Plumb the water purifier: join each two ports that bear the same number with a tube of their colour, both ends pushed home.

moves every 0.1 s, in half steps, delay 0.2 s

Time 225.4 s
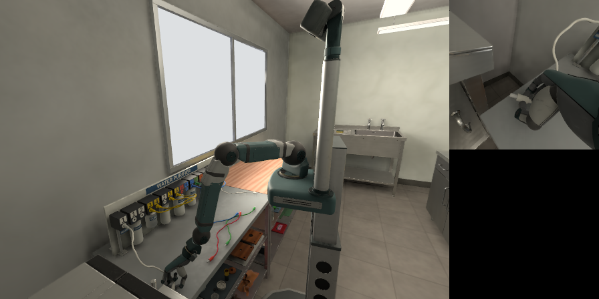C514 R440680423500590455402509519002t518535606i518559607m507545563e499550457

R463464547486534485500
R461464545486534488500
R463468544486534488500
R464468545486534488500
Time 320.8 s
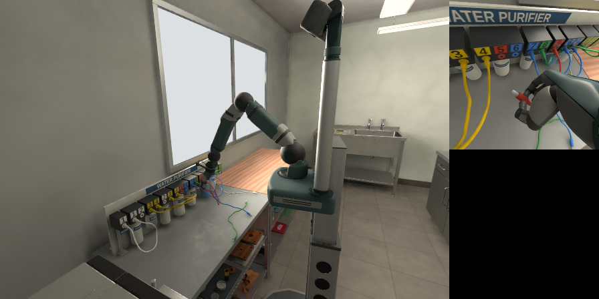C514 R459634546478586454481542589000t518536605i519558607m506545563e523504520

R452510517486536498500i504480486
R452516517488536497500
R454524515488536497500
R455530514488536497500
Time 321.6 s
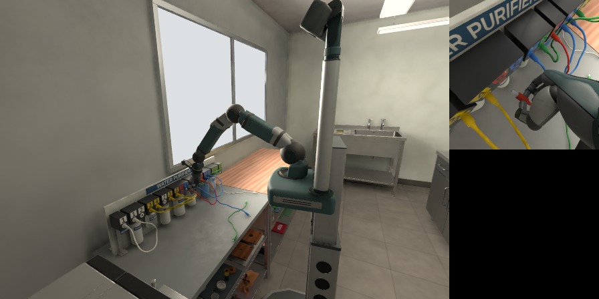C514 R438640552457578455529560575000t518536605i519558607m506545563e510522524

R486512505496516498500
R490506503497512500500
hold
R500500500
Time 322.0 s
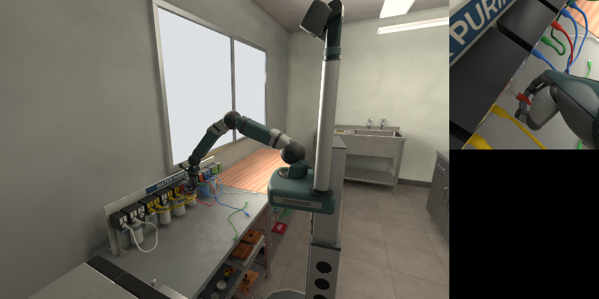C514 R434644554452577458541562567000t518536605i519558607m506545563e508527524

hold
hold
hold
hold
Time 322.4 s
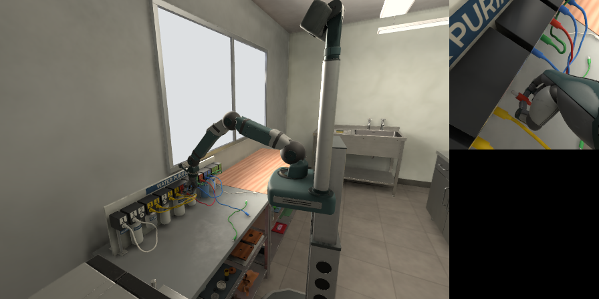C514 R433645554451577459542562566000t518536605i519558607m506545563e508527524

hold
R498498501499498496500
R500496503494496489500
R498496504492496483500t503517491
R496496505492496483500
R495498506493496488500
R491498507497498492500
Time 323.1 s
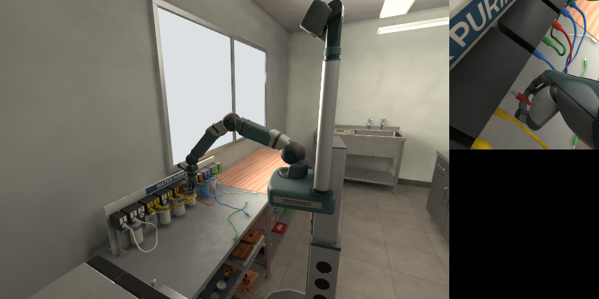C514 R433644554458579455546561564000t518536605i519558607m506545563e506531525

R489498506
R489498506
R489500506
R489500506
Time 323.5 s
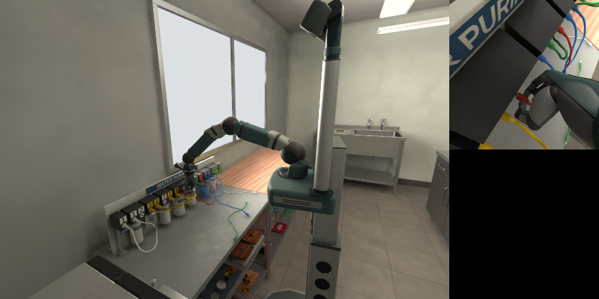C514 R432644555463580453548560564000t518536605i519557607m506545563e505534526

R486498508
R485498509
R485498509
R483498508
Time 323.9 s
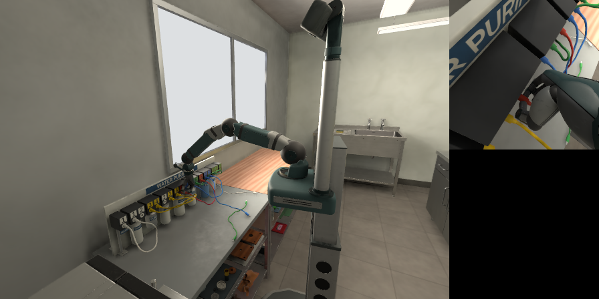C514 R430644556463580453548560564000t517536605i519558607m506545563e505537526

R500500500500500500500
hold
hold
hold
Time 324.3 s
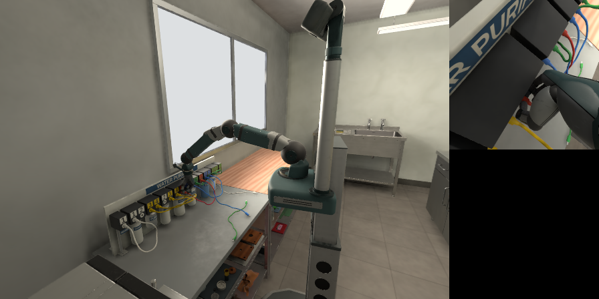C514 R430644556462580453548560563000t517536605i519558607m506545563e505536526

hold
hold
R492498506502498503500
R485498509
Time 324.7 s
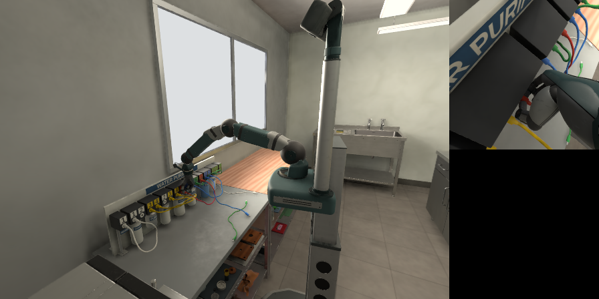C514 R430644556463580453548560563000t517536605i519558607m506545563e504537526

R477498513
R473498514
R471496512t504518489i504481487
R475496510
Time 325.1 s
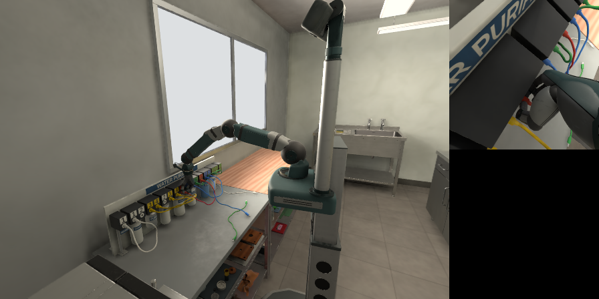C514 R429644557462580453547560564000t516536605i519558608m506545563e504539527

R475494507
hold
R482494503
R488496504
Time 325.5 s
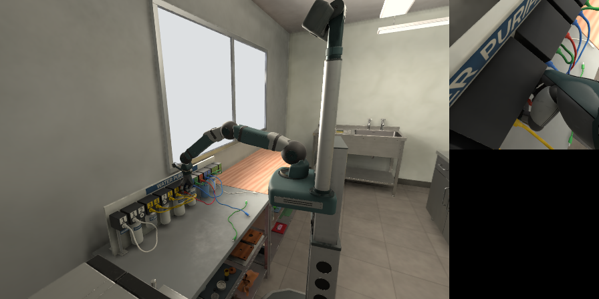C514 R428644558462580453548560564000t514537604i518559608m506545563e504540527

R494498505
R499498506
R506500501501498502500
R509500498
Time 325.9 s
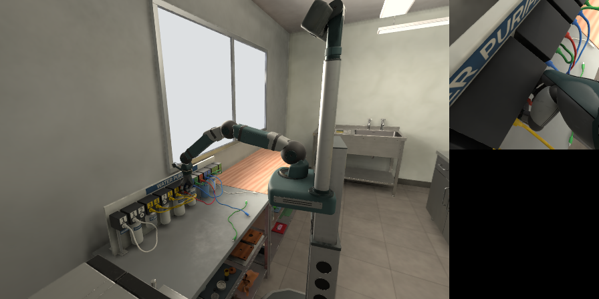C514 R428644557462580453548560564000t514537604i518559608m506545563e504538527

R508500497
hold
R506500498
hold
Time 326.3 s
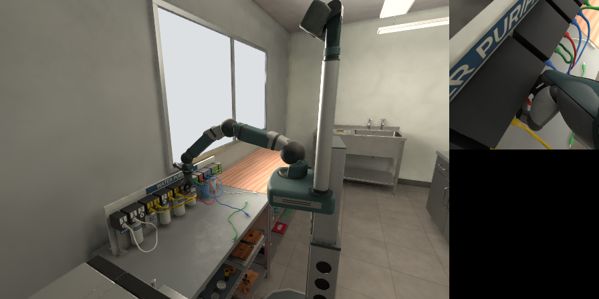C514 R429644557461579453547561564000t516536604i519558608m506545563e504536526

R502498499
hold
hold
hold
R502498499
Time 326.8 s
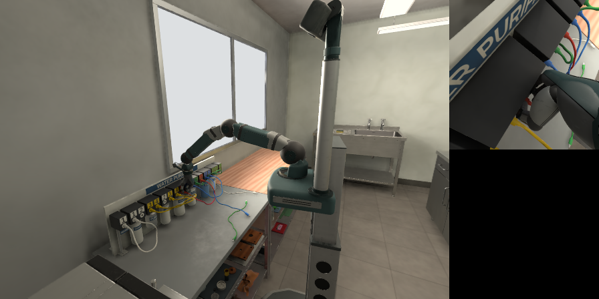C514 R429644557462580453547561564000t516536604i519558608m506545563e504537526

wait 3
Rt503517491i504481488
R504500499t502508496i502490495
R506500498t500499500i500499500
Rt500498500i500502500
R506502498t500496500i499504499
Rt499490500i498510499m500499503
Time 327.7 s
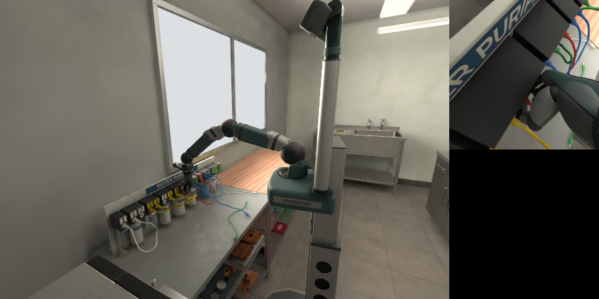C514 R429644557462580453547561565002t516535605i519559609m506545563e505536526

Rt500490500i498511499m500499507
Rt500493501i499506500m500499508
Rt501498501m500500506
Rm500500505
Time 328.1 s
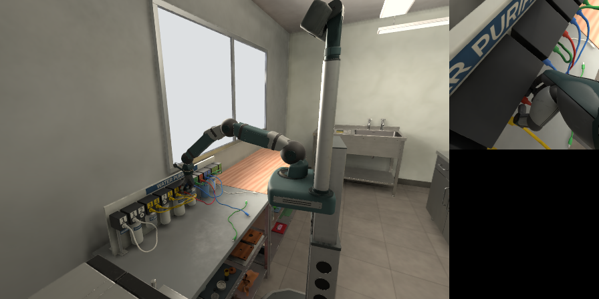C514 R430644557462580453547561565014t516527605i517568608m506544566e505536526

Rt501501501i500499500
R500498500
R501496502
R506490505
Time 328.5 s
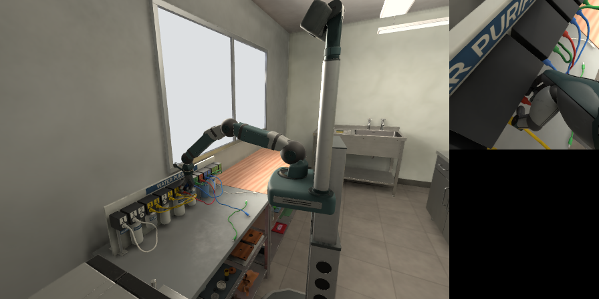C514 R430644557462580453547561564016t517525606i517569608m506543574e505536526

R512484509500502500500
R523474510500504500500
R535466509500504500500
R538468506501496502500
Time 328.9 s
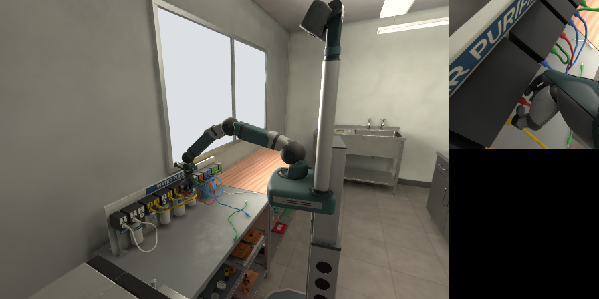C514 R431642558461580453547561564016t517525607i517569608m506543574e506532527

R528474504504486505500
R527476502506474508500
R538470501509464508500
R564462501513454510500
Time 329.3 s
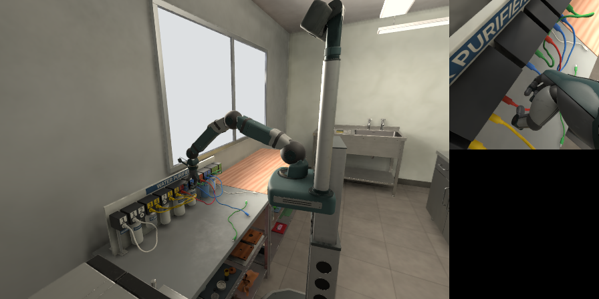C514 R438636559462579453542560567016t517525607i517569608m506543574e511523527

R585456502517448512500
R600456501521444511500
R608458502525444509500
R614468503526446508500
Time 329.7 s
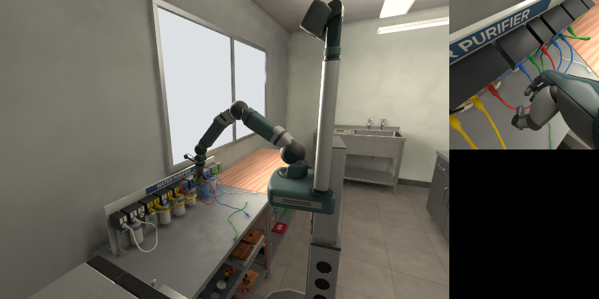C514 R449629559470581450517556581016t517525607i517569608m506543574e519512526

R616478503529448505500
R618492502532448503500
R618506505534448499500
R615526505538450496500
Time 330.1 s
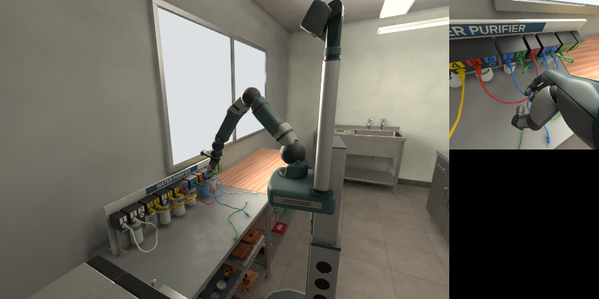C514 R475622560484590459477537590016t517525607i517569608m506543574e537494522

R609542504538452493500
R602558502541454491500
R595572502541454488500
R588580500542456485500
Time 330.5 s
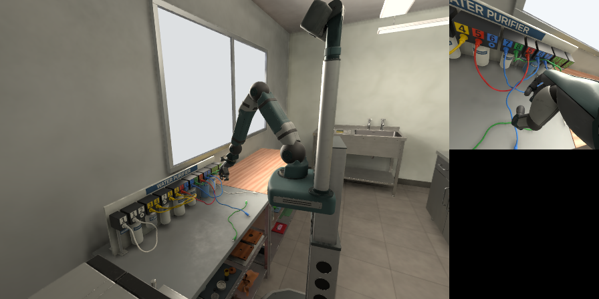C514 R498628562497598481447514584016t517525607i517569608m506543574e543493525

R580584499542458483500
R573584497544458481500
R566584494544458479500
R558580493544460479500
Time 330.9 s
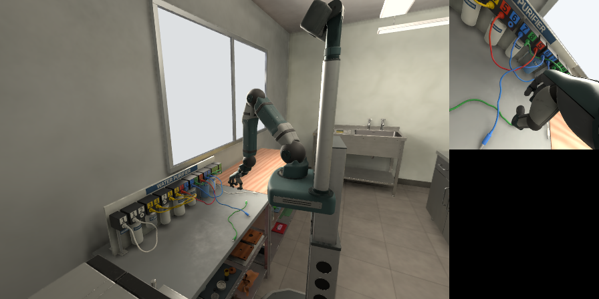C514 R516645562509599512424499565016t517525607i517569608m506543574e537507540

R551574491543462477500
R540560489538466478500
R527544492534470482500
R515528496526476485500
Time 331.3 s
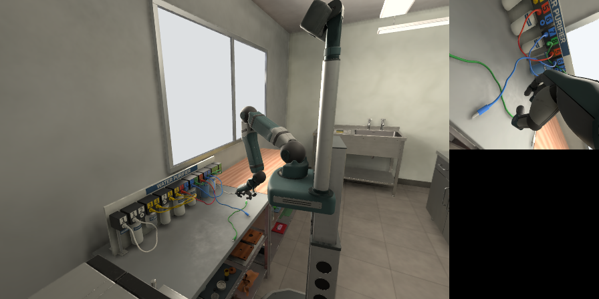C514 R528660562516589544409496541016t517525607i517569608m506543574e530531554

R508518497519482488500
R503510498511490494500
hold
hold
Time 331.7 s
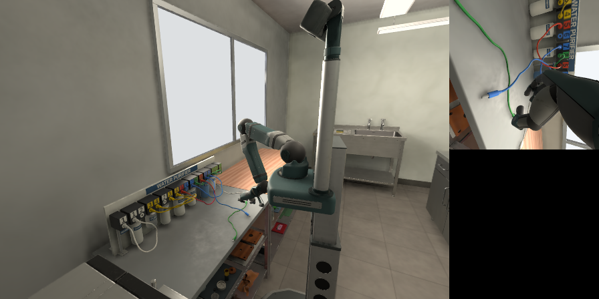C514 R531665561516578560403500525016t517525607i517569608m506543574e528542556

R500500500502498499500t500499500i500502500
R502508499508494497500t499493500i499507500
R500518497516488495500
R498534494525482493500
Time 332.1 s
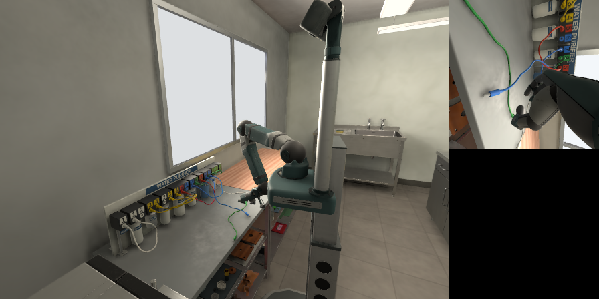C514 R531666561516577562403500524017t517525607i517570608m506543574e528544557

R498546494529480492500
R496558498528482494500
R492564503522486493500
R489558509515490496500
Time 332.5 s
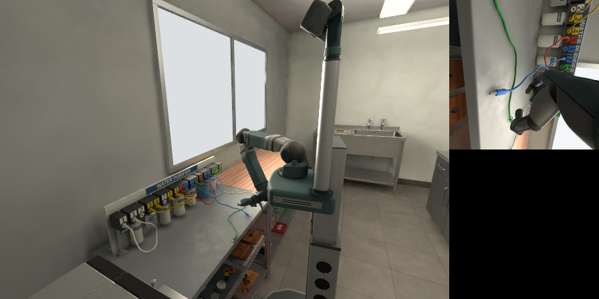C514 R530673561511564576401502512026t516518607i516576608m506543574e525562557

R486546511
R486532511
R487520510
R494510505
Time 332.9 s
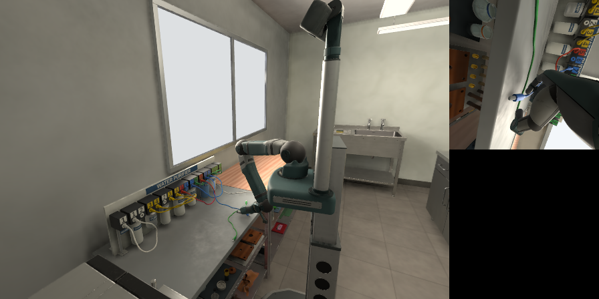C514 R528683563508557582400503507026t516518607i516576608m506543574e525573556

hold
hold
hold
hold
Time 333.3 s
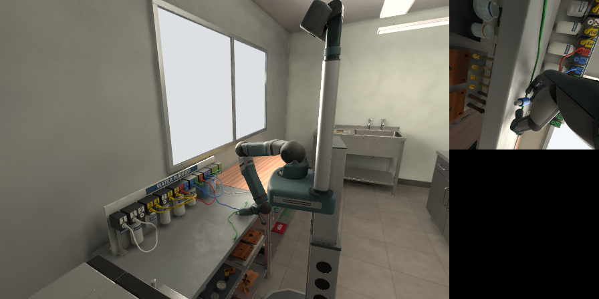C514 R527685564507557582400503507026t516518607i516576608m506543574e525574556

R494500492496500501500t501505500i501495500
R489500483488500501500
R485500474482500503500i501495500
R484498469478502504500i500495500
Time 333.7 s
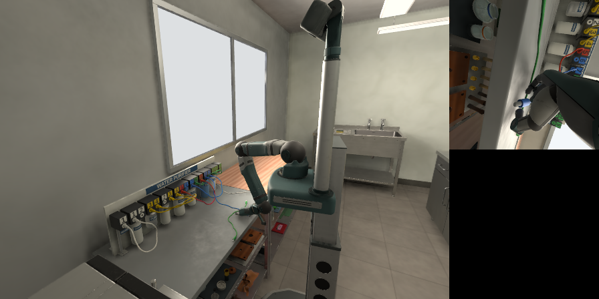C514 R526685562507560580400503506021t517521607i517572608m506543574e523573555

R482498466476502506500i500496500
R480500465476502506500t499497500i500499500
R477500467477502503500t500504498i501494498m500500499
R477500470478502502500t500504500i500499500m500500501
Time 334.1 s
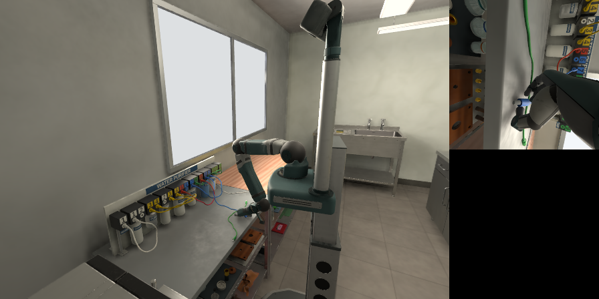C514 R522686555505572569400500507017t517523607i517568608m506543574e519568551

R480500475483500501500t500506498i501494498m500500499
R485500481488500501500t500502501i499502501m500500501
R490500490
Ri499503501
